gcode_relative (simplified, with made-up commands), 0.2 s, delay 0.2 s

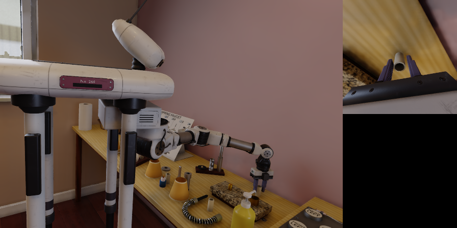R 894 -4 38, 1 0 -100, 97 -22 1, 37. Base. Camera -55 -844 637, 40 90 -19, 92 -39 9

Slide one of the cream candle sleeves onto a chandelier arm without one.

G91 G1 X0.0 Y0.0 Z0.0 A0.0 B0.0 C0.0 S30.9
